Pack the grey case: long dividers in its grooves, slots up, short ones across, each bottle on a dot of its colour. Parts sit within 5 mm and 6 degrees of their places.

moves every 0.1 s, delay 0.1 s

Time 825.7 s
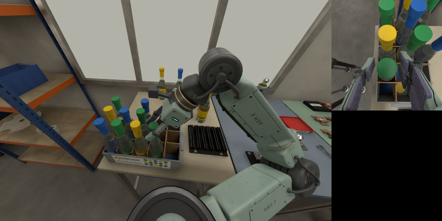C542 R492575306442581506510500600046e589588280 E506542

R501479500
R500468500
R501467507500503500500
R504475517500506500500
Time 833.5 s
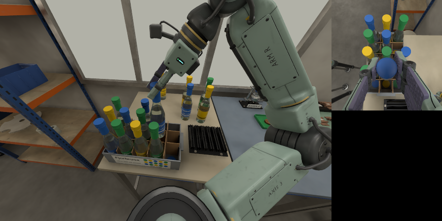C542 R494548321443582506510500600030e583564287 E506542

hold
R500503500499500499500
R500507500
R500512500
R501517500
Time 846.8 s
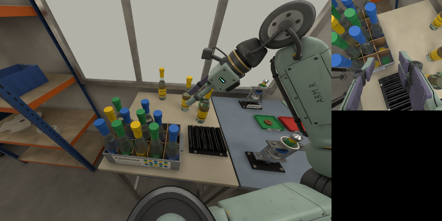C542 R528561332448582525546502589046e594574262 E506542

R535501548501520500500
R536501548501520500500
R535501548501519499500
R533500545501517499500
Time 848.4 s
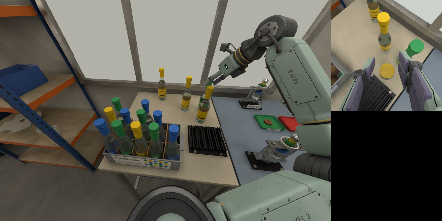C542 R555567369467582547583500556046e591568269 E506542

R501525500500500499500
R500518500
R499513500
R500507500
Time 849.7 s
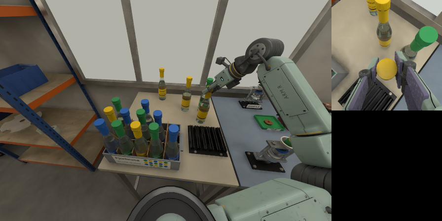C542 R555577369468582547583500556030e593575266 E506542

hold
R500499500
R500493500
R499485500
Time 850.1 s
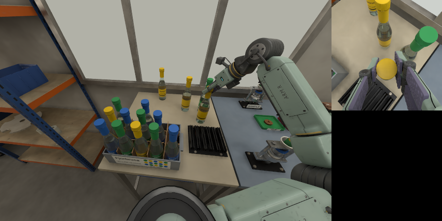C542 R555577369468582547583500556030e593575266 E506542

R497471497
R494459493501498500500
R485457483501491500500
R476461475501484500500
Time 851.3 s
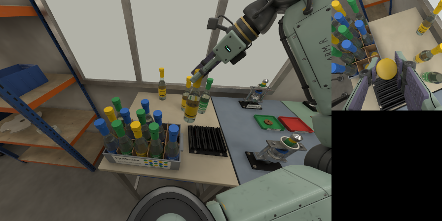C542 R528546340448582524543500591029e589559268 E506542

R464502461500481501500e500506507
R468505465500482500500
R477506475500487500500
R485506484500492500500
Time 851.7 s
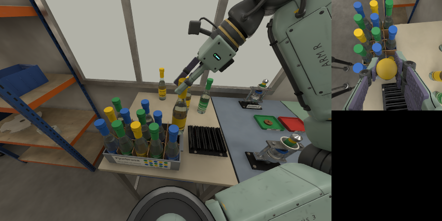C542 R513547324444582510518500598029e590562270 E506542

R493503493
hold
R500499500500499500500
hold
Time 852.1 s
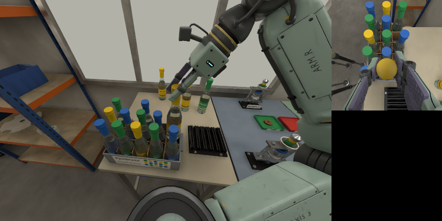C542 R509549319443582506510500599029e589563271 E506542

hold
R501503499
R501507499
R501512499499500500500
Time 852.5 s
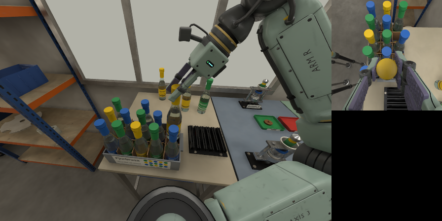C542 R509549319443582506510500600029e590563272 E506542

R501516499
R501524499
R501531500
R500537500
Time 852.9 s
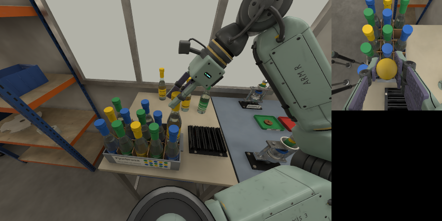C542 R510557319443582505510501600029e591569270 E506542

R500538500
R500531499
R500524499
R500515500
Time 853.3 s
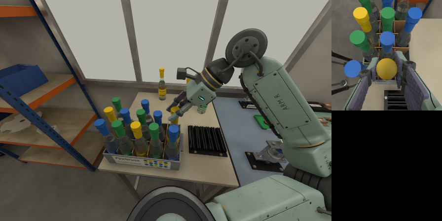C542 R509572319443582505510501600029e593581268 E506542

R501510500
hold
hold
R500501500
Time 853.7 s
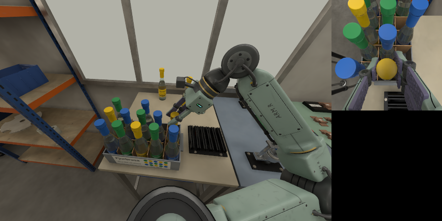C542 R509576319443582505509500600030e593584267 E506542

hold
R500499500500500500500
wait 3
R500500500500500500516
hold
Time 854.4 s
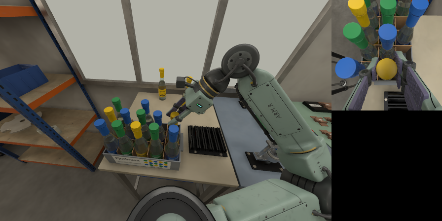C542 R509576319443582505510501600030e593584267 E506542

hold
hold
hold
R500496500
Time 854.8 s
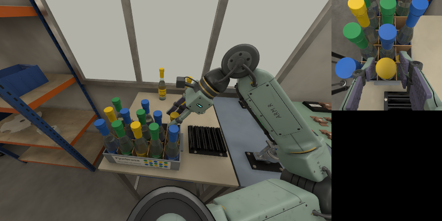C542 R509576319443582505510501600046e593584267 E506542

R500489500500500499500
R500477500
R500466501
R503468510500504500500
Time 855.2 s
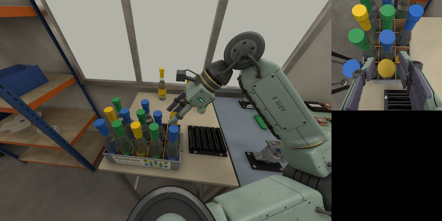C542 R510570319444583505510501600046e593580268 E506542

R507476521500508500500
R512488536500514501500
R516495547500518501500
R518500553500520500500
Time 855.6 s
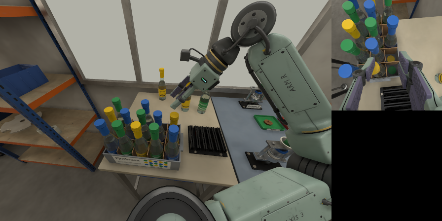C542 R513561330445582513523501597046e591571271 E506542

R518501556501521500500
R518501556501521500500
R519501556501522500500
R519501557501522499500
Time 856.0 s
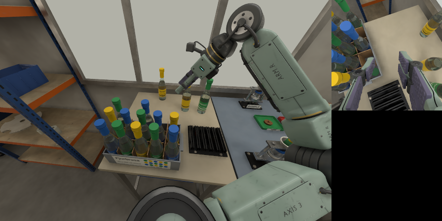C542 R520561352450582527550501587046e589567274 E506542

R520501557501522499500
R519501555501521500500
R519501555501522500500
R518500552501521500500
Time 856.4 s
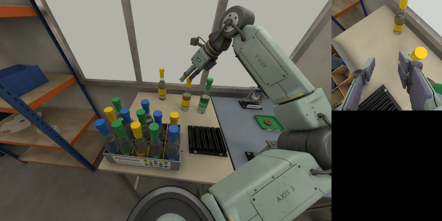C542 R528562375461582541573501568046e585560281 E506542

R517500548501519500500
R513500538501515500500
R509501526501510499500
R504500513502505499500
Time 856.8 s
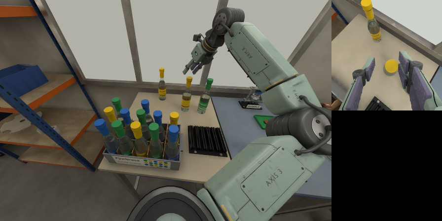C542 R534562393471583549587502549046e580555288 E506542

R502500504
hold
hold
R499505500e499506501
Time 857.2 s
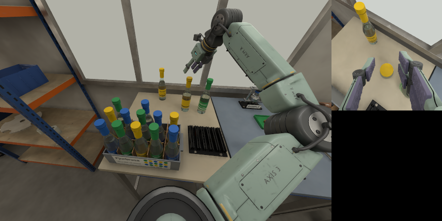C542 R535562395473582551588500547046e579554290 E506542

R499511500
R499520501
R500526501
R500529500
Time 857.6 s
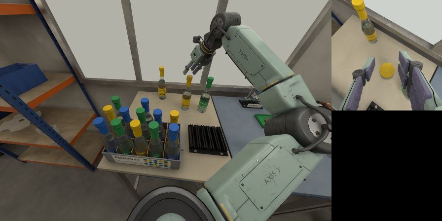C542 R534565395473582551588500547046e579555289 E506542

R500526500
R500519500
R500512500
R500507500
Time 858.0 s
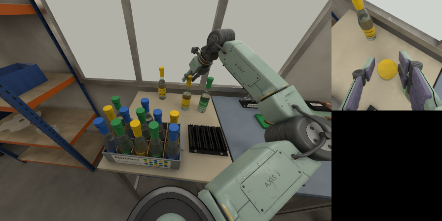C542 R534575395473582551589500547046e582561288 E506542

hold
hold
R500499500499500500460
R500500500500500500460
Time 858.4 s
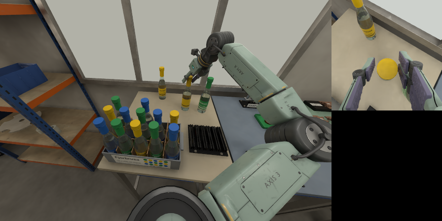C542 R534576395473582551589500547046e582562288 E506542

R500500500500500500460
R500500500500500500460
R500500500500500500464
R499500500
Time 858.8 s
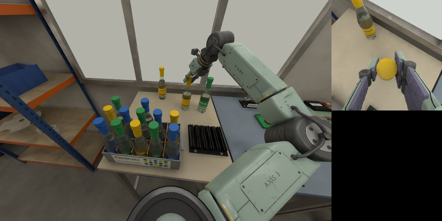C542 R534576395473582550589500547030e582562288 E506542

hold
hold
R500499500
R500494500
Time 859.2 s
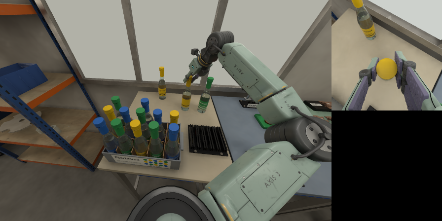C542 R534576395473582551589500547029e582561288 E506542

R500487499
R498473497
R496464493500499500500
R489461483500493500500
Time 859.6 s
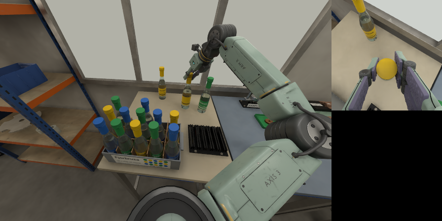C542 R534569395473582550588501547029e581559288 E506542

R483467474501486500500
R478474467501482500500
R475476462501480500500
R474478461500480500500
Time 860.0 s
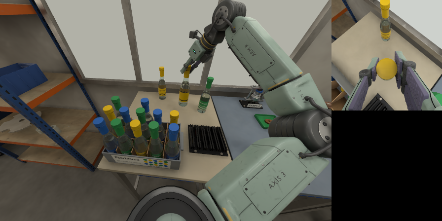C542 R526557384464582544578500563029e580554287 E506542

R473478460500480501500
R473481460500480501500
R472483459500480500500
R472486459500480500500
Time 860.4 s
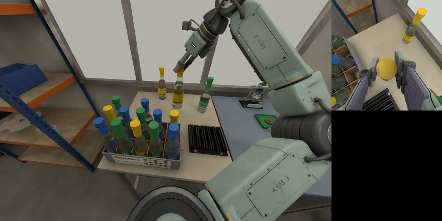C542 R516549367453582533557500582029e581554286 E506542

R472488459500480500500
R473492459500480501500
R473495459500480500500
R474500461500481500500
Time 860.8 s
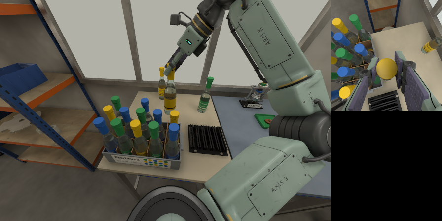C542 R505545351446582519533500594029e580555287 E506542

R476504464500483500500
R483506473500487501500
R490505484499492500500
R496503493
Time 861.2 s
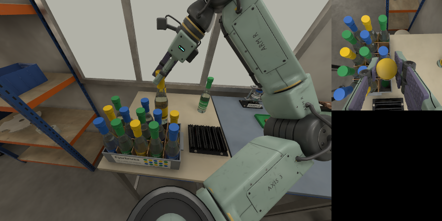C542 R496546338443582507512500599029e580558289 E506542

R498501497500499500500
hold
hold
R501502500
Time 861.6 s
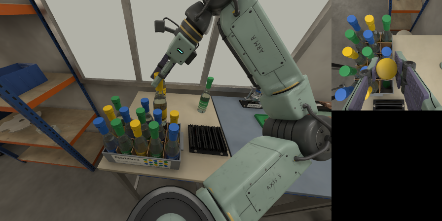C542 R495547336443582506510500599029e580559290 E506542

R501506499
R501512499
R500517500499500500500
R500524500
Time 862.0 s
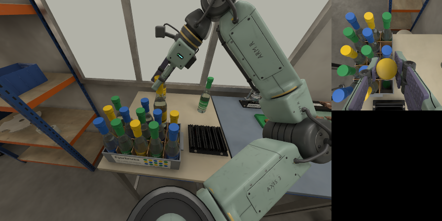C542 R496551336443582506510500599029e581561289 E506542

R500531500
R501537499
R501538500
R501532499
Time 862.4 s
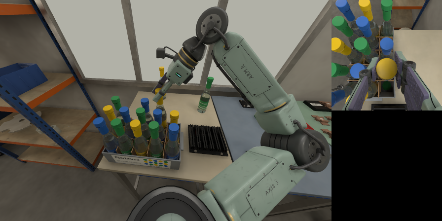C542 R495565336443582506510501599029e584569288 E506542

R500522499
R500515499
R501510500
hold
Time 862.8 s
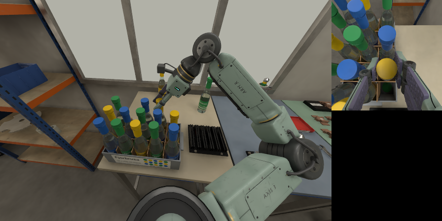C542 R495574336443582505510501599029e586577286 E506542

hold
R500501500
hold
R500499500500500500500
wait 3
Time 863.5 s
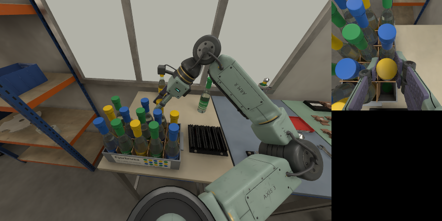C542 R496575336442582505510501599029e586578286 E506542

R500500500500500500516
hold
hold
hold
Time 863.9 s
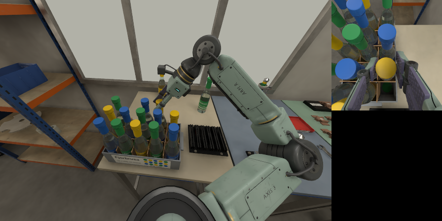C542 R496575336442582505510501599038e586578286 E506542

hold
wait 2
R500496500
R500490500
R500478500
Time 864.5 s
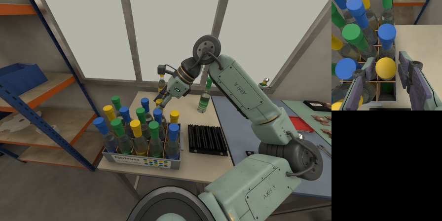C542 R496574336442582505510501599046e586578286 E506542

R500468500
R506467505500503500500
R513474511500507500500
R525485520500513500500
